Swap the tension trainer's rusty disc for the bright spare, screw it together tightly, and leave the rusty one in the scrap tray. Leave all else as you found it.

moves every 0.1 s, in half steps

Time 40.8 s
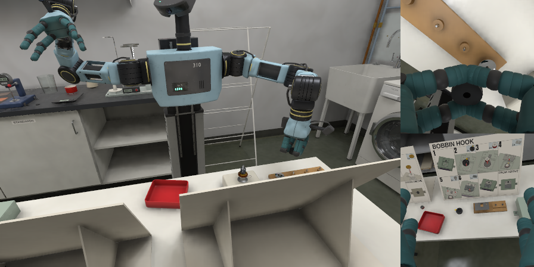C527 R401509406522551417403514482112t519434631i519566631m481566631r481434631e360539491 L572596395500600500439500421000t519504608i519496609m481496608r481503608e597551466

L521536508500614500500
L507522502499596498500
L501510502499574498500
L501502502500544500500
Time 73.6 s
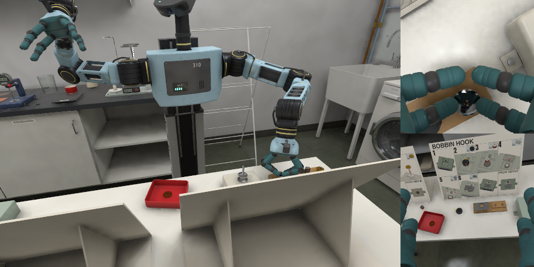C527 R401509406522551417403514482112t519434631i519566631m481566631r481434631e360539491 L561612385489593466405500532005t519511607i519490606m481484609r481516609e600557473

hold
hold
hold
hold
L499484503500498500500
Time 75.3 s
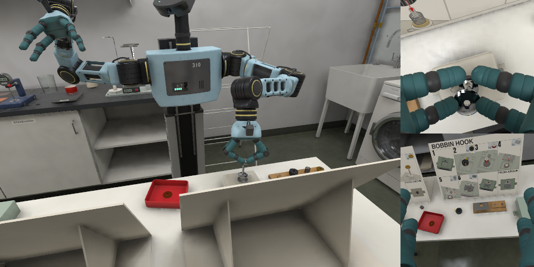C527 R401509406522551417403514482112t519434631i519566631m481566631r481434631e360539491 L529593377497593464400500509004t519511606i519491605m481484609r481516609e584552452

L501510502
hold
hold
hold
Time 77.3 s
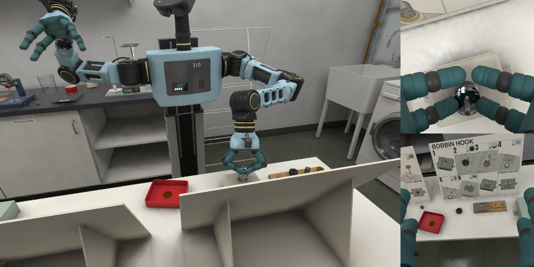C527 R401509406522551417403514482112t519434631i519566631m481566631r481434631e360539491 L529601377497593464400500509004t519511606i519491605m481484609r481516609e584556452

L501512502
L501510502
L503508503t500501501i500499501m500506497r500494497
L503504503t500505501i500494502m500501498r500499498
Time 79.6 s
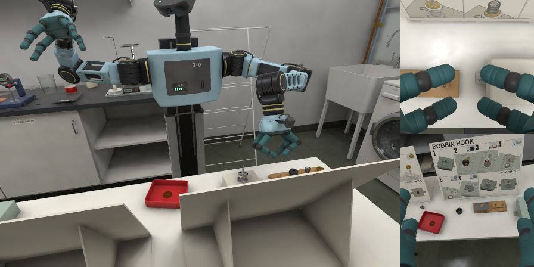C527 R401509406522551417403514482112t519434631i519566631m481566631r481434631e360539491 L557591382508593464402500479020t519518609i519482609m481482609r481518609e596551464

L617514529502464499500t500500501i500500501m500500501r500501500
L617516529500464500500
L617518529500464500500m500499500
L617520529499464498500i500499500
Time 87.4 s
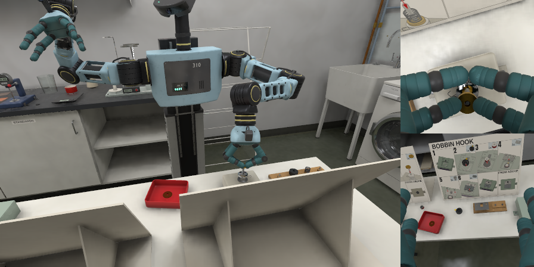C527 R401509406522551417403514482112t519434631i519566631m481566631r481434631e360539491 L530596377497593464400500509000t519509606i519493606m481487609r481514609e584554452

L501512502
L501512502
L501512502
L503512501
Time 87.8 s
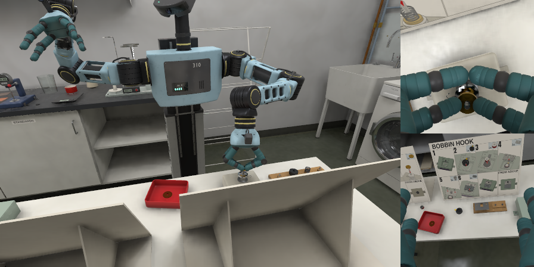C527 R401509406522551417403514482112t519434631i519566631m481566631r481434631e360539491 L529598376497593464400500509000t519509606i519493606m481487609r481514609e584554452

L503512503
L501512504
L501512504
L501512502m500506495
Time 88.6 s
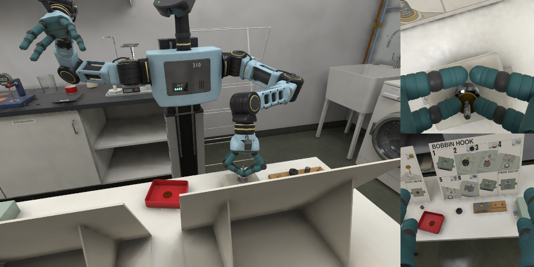C527 R401509406522551417403514482112t519434631i519566631m481566631r481434631e360539491 L529603376497593464400500509003t519510607i519491606m481487609r481514609e583556453

L503500503t500511502i500487503m500493500r500507500
Lt500509502m500492501r500508501
Li500493501r500505501
hold
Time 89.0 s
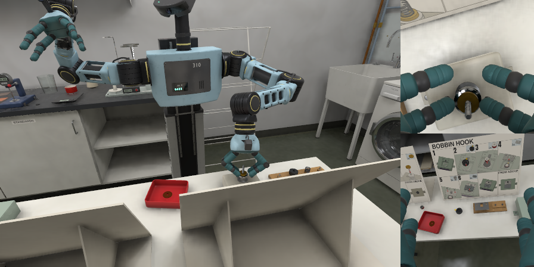C527 R401509406522551417403514482112t519434631i519566631m481566631r481434631e360539491 L530603377497593464400500509024t519520609i519481609m481480609r481520609e584556453

L501498502
hold
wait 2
L501486502
L503468501
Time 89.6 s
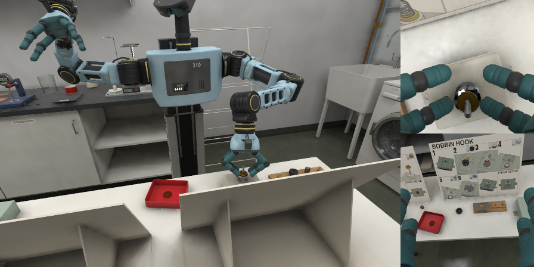C527 R401509406522551417403514482112t519434631i519566631m481566631r481434631e360539491 L530601377497593464400500509026t519521609i519479609m481479609r481521609e584556453

L506446504500496500500
L516434505500490500500
L546444512500478500500
L578464519501468502500
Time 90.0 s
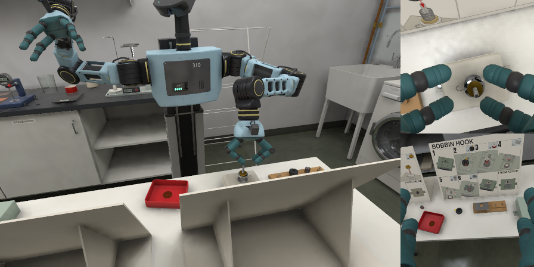C527 R401509406522551417403514482112t519434631i519566631m481566631r481434631e360539491 L533592377499593463400500503026t519521609i519479609m481479609r481521609e585552453

L603486525501462502500
L614496526500458500500
L616506527502458499500
L614512528502458499500
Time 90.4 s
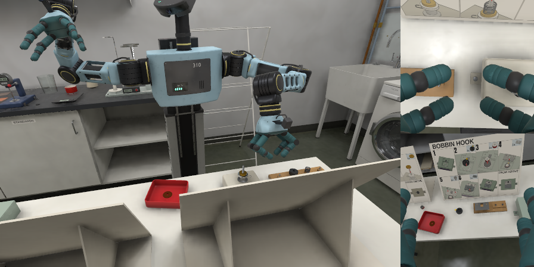C527 R401509406522551417403514482112t519434631i519566631m481566631r481434631e360539491 L555591382508593464403499476026t519521609i519479609m481479609r481521609e594551461

L612516529502458499500
L613518531502458499500
L613520531501458497500
L610524529499458498500
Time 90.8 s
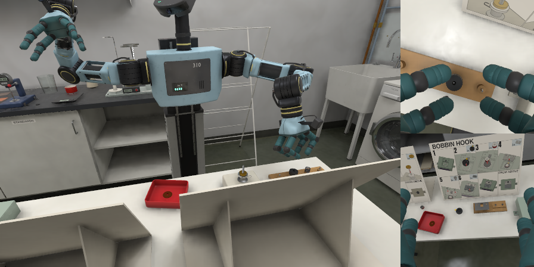C527 R401509406522551417403514482112t519434631i519566631m481566631r481434631e360539491 L575595387517593468413500451026t519521609i519479609m481479609r481521609e600551471

L599528527499460498500
L585534523500464500500
L562546518502474499500
L542552512
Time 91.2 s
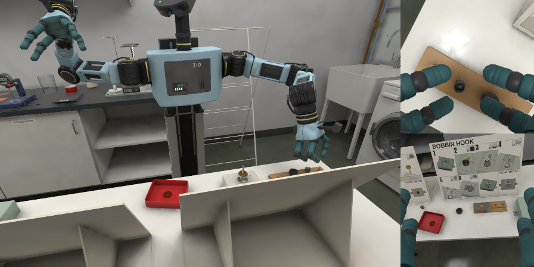C527 R401509406522551417403514482112t519434631i519566631m481566631r481434631e360539491 L590602391523593473424500435026t519521609i519479609m481479609r481521609e603553477

L521552508
L510542505
L503528503
hold
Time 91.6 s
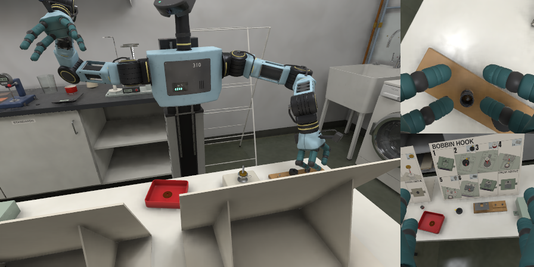C527 R401509406522551417403514482112t519434631i519566631m481566631r481434631e360539491 L592609391524593473425500434026t519521609i519479609m481479609r481521609e603555478

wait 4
L499498503
L498498501
hold
hold
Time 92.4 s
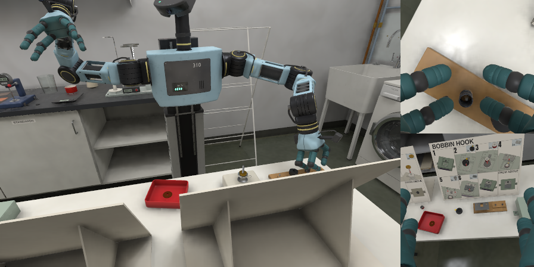C527 R401509406522551417403514482112t519434631i519566631m481566631r481434631e360539491 L591609391524593473425500434026t519521609i519479609m481479609r481521609e603555478

hold
L499510504
L500520506
L502526506
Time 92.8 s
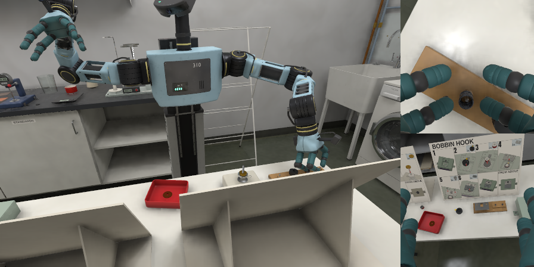C527 R401509406522551417403514482112t519434631i519566631m481566631r481434631e360539491 L591611391524593473425500434026t519521609i519479609m481479609r481521609e603556478

L501522504t500494500i500506500m500506500r500494500
L503514501t500497500i500503500m500502500r500498500
L502506499t500497498i500504498m500504498r500496498
Lt500495500i500505500m500505500r500495500
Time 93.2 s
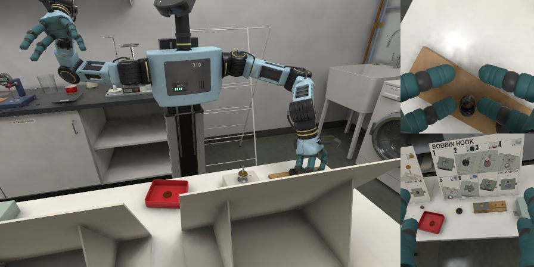C527 R401509406522551417403514482112t519434631i519566631m481566631r481434631e360539491 L592614391524593473425500434018t519517608i519483608m481483609r481517608e603556478

hold
Lt500496501i500504501m500504501r500496501
Lt500497500i500504500m500499500r500501500
Lt500499499i500501499m500502498r500498498
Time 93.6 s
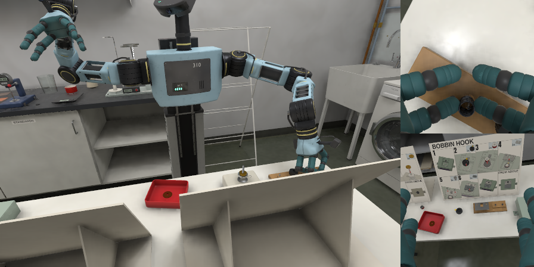C527 R401509406522551417403514482112t519434631i519566631m481566631r481434631e360539491 L592614391524593473425500434008t519512609i519488609m481485610r481515609e603556478

L501498502t500498498i500503498m500505497r500495497
L501494502t500498498i500504497m500507496r500493496
L499486503t500498498
L499482503i500502498m500506496
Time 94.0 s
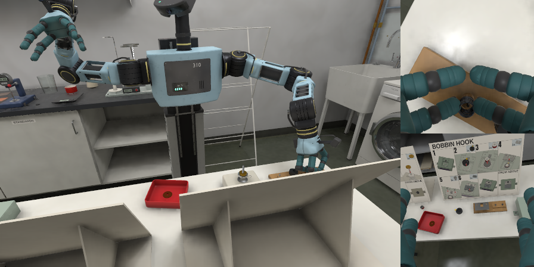C527 R401509406522551417403514482112t519434631i519566631m481566631r481434631e360539491 L591612391524593473425500434002t519509607i519491606m481486609r481513608e603556478

L499482503
L501488502
hold
hold
hold
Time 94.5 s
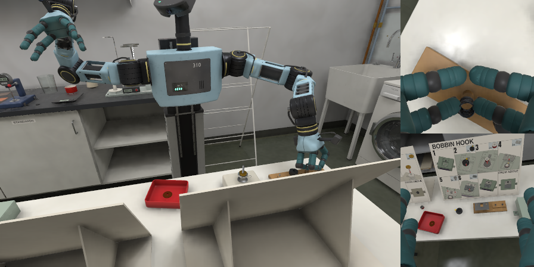C527 R401509406522551417403514482112t519434631i519566631m481566631r481434631e360539491 L592611391524593473425500434002t519509606i519492605m481486608r481513608e603556478

L501482502500502500500
L496462501498506501500
L482436497498514501500
L462422493500522500500
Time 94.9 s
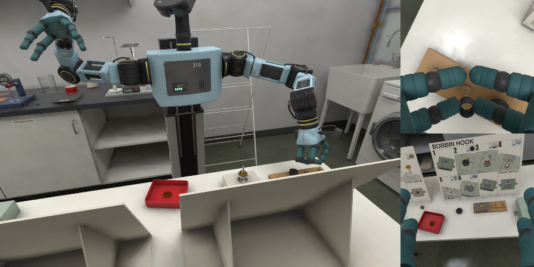C527 R401509406522551417403514482112t519434631i519566631m481566631r481434631e360539491 L591605391522593472422500437002t519509606i519492605m481486608r481513608e604554479

L434426484500532500500e491478471
L407442478500540500500e486480463
L388458473500542500500
L379466472500544500500
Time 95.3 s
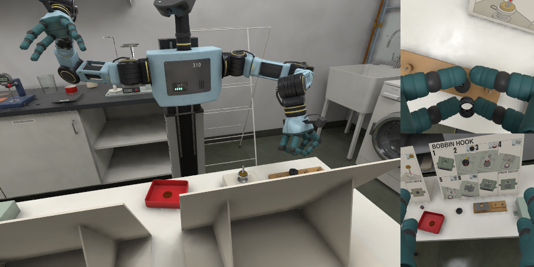C527 R401509406522551417403514482112t519434631i519566631m481566631r481434631e360539491 L573593386515593467409500459002t519509606i519492605m481486608r481513608e601550473

L376472473500544500500
L376474473498544501500
L374480474498542501500
L376486473499542503500
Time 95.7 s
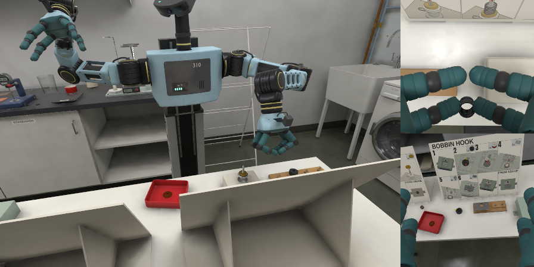C527 R401509406522551417403514482112t519434631i519566631m481566631r481434631e360539491 L550589381506593464401500485002t519509606i519492605m481486608r481513608e594550462

L376494475499542503500
L386502478499540503500
L415514485498530501500
L449526491498518501500
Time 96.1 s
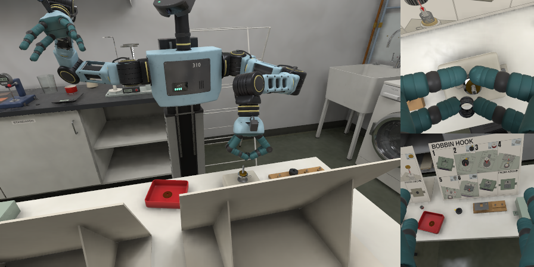C527 R401509406522551417403514482112t519434631i519566631m481566631r481434631e360539491 L531590377498593463400500507002t519509606i519492605m481486608r481513608e585550452

L480528498
L496524501
L503518501
L503516503
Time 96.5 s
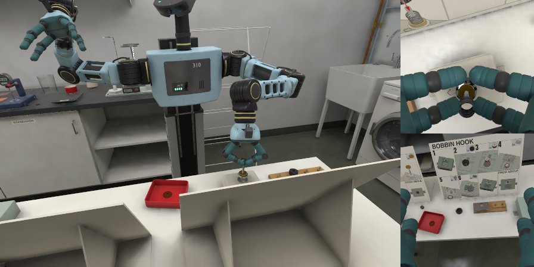C527 R401509406522551417403514482112t519434631i519566631m481566631r481434631e360539491 L529594376497593463400500509002t519509606i519492605m481486608r481513608e584552452

L501522504500500500500
L501530504
L501536502
L503534501
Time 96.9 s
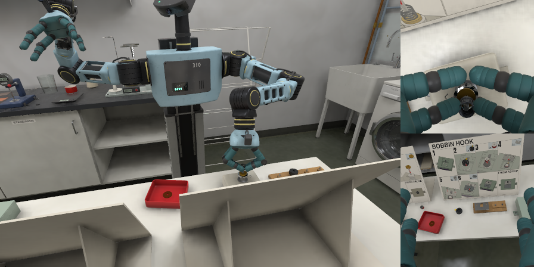C527 R401509406522551417403514482112t519434631i519566631m481566631r481434631e360539491 L529599377497593463400500509002t519509606i519492605m481486608r481513608e584555452

L503522501t500503501i500497502m500502498r500498498
Lt500509502i500491503m500496500r500504500
Lt500512503i500487504m500492501r500508501
Lm500492501r500508501
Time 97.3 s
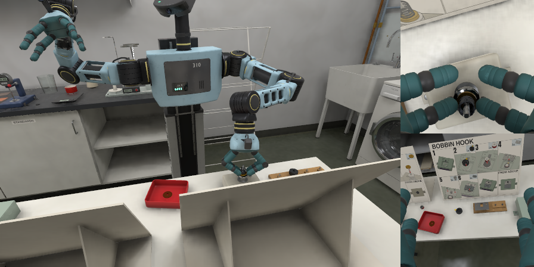C527 R401509406522551417403514482112t519434631i519566631m481566631r481434631e360539491 L529602376497593463400500509020t519519609i519483608m481482609r481518609e583556452

Lt500505501
Lr500503500
Lm500499500
Li500499500
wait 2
L501484504
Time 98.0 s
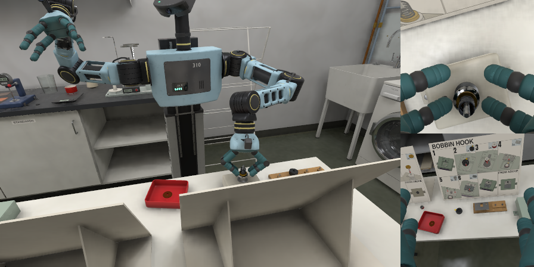C527 R401509406522551417403514482112t519434631i519566631m481566631r481434631e360539491 L529602376497593463400500509028t519522609i519478609m481478609r481522609e583556452

L503468503t500496500i500504500m500504500r500496500
L513444506504498501500t500498499i500503499m500503499r500497499
L527434512509494501500t500497500i500504500m500504500r500497500
L560448523517488501500t500498499i500503499m500502499r500498499
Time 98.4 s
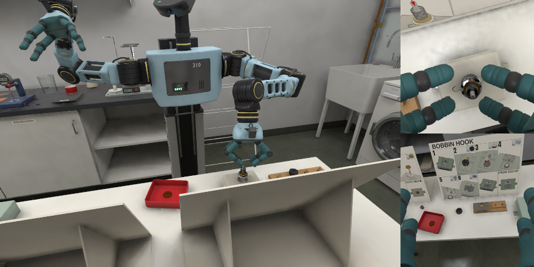C527 R401509406522551417403514482112t519434631i519566631m481566631r481434631e360539491 L531594377497594465400499507022t519519609i519481609m481481609r481519609e584552452

L591476534523482501500t500500501i500501500m500500501r500500501
L614500541526480502500t500499500m500501500r500499500
L621512543528480501500
L621522543528480501500
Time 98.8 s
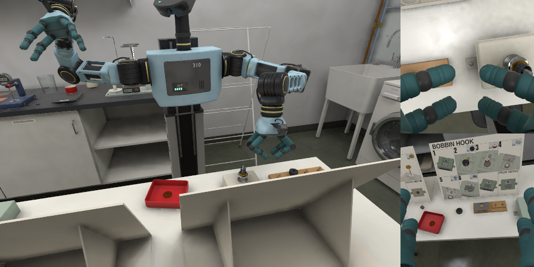C527 R401509406522551417403514482112t519434631i519566631m481566631r481434631e360539491 L552592385499598481400498494020t519518609i519482609m481482609r481518609e591550459

L617528542528480501500
L608536541527480500500
L596544536525480500500
L573554529519486500500
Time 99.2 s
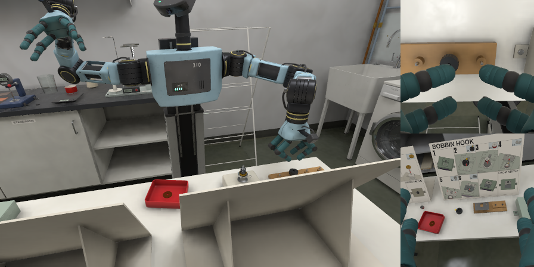C527 R401509406522551417403514482112t519434631i519566631m481566631r481434631e360539491 L570599391499600497402499482019t519518609i519482609m481482609r481518609e596551465

L548560518
L525556511504498499500
L511548507
L503528503
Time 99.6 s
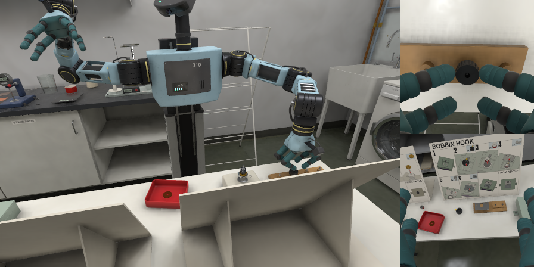C527 R401509406522551417403514482112t519434631i519566631m481566631r481434631e360539491 L575608393499600500402499480019t519518609i519482609m481482609r481518609e597554467

hold
hold
hold
L501512502t500499500i500501500r500499500
L501526502t500498499i500503499m500503499r500497499
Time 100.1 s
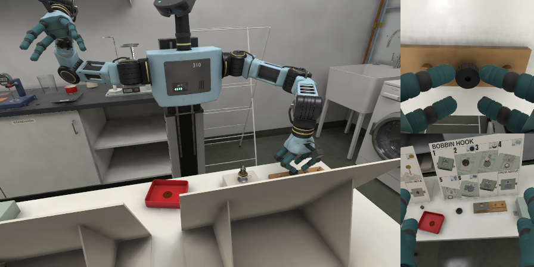C527 R401509406522551417403514482112t519434631i519566631m481566631r481434631e360539491 L575610393500600500402500480019t519518609i519482609m481482609r481518609e597555467

L499534503t500498500i500503500m500503500r500497500
L499534504t500498499i500503499m500503499r500497499
L499524504t500500501i500500501m500500501r500500501
Lt500498500i500503499m500503499r500497499
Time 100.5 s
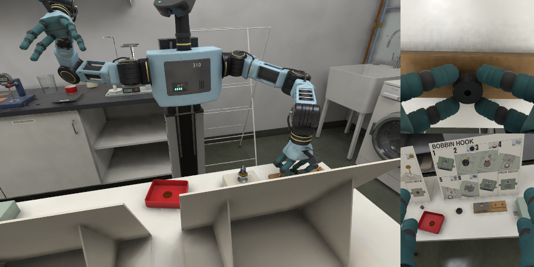C527 R401509406522551417403514482112t519434631i519566631m481566631r481434631e360539491 L575616393500600500402500480014t519515608i519485608m481485609r481515608e597557467

Lt500500501i500500501m500500501r500500501
Lt500495500i500504500m500505500r500495500
Li500504501
Lt500495500i500505500m500505500r500495500
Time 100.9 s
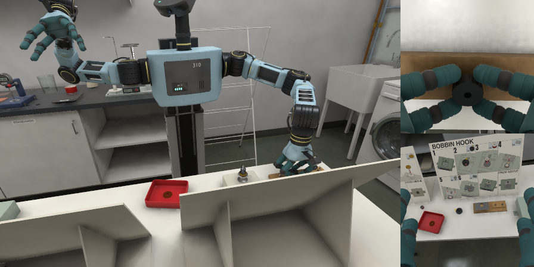C527 R401509406522551417403514482112t519434631i519566631m481566631r481434631e360539491 L575616393500600500402500480008t519512609i519488609m481488609r481512609e597557467

Lt500495500i500505500m500505500r500495500
Lt500495500i500505500m500505500r500495500
Lt500495500i500505500m500505500r500495500
Lt500499499i500501499m500501499r500499499
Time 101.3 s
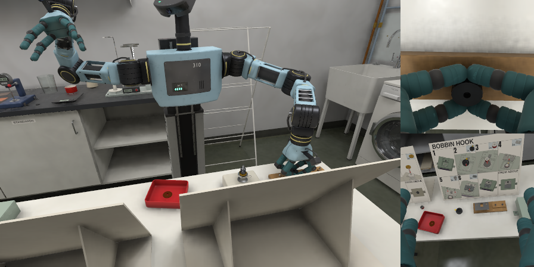C527 R401509406522551417403514482112t519434631i519566631m481566631r481434631e360539491 L575616393500600500402500480000t519506609i519493609m481493609r481507609e597557467

Lt500497498i500505497m500505497r500495497
Lt500495496i500508494m500508494r500492494
Lt500494496i500509494
L501498502i500507495
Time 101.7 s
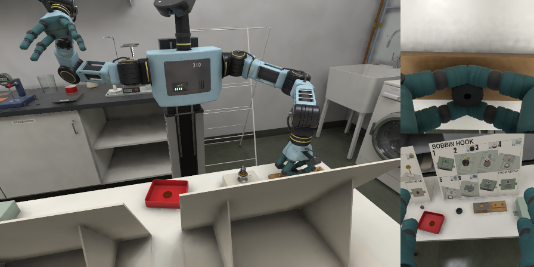C527 R401509406522551417403514482112t519434631i519566631m481566631r481434631e360539491 L575616393500600500402500480000t519504607i519497607m481496607r481504607e597557467

L501492502m500506496r500494496
L501484502
L501480502
L501480502i500505497
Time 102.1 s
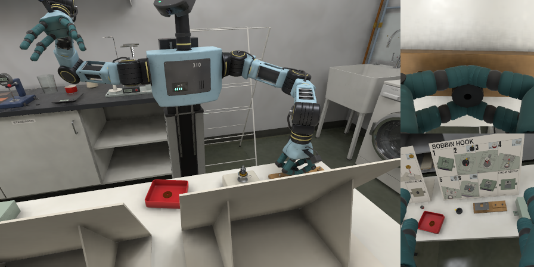C527 R401509406522551417403514482112t519434631i519566631m481566631r481434631e360539491 L575614393500600500402500480000t519503607i519497607m481496608r481504608e597556467

L501486502
hold
hold
Lt500496498
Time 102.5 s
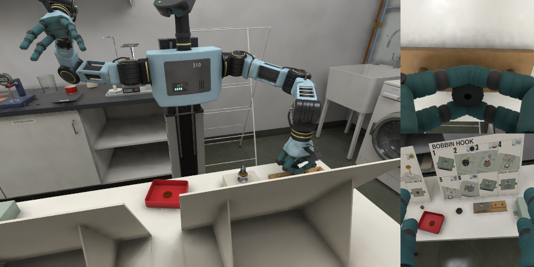C527 R401509406522551417403514482112t519434631i519566631m481566631r481434631e360539491 L575613393500600500402500480000t519504608i519497607m481496608r481504608e597556467

hold
L499496503500496500500
L498484501500480500500t500497498i500505497m500505497r500495497
L496468501500456500500i500504497
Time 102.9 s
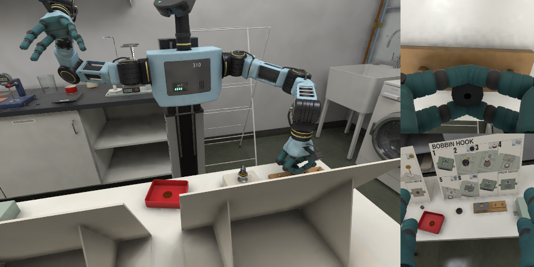C527 R401509406522551417403514482112t519434631i519566631m481566631r481434631e360539491 L575612393500600500403500476000t519503608i519497607m481496608r481504608e597556467

L484446497500426500500
L467428494500402500500i500504498
L437430487500388500500
L412442480500382500500r500496497
